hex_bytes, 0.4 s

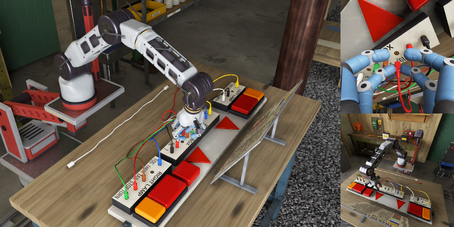R 65 842 1004, -11 97 23, -93 -2 -35, 20, tips 18 -18 131, 18 18 131, -18 12 144, -18 -10 143. Base. Camera 1807, 1 60 80, 100 -1 0

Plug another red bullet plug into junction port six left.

7F98078227EB7F67FAD8D800800800800800800800800800800800800800800800
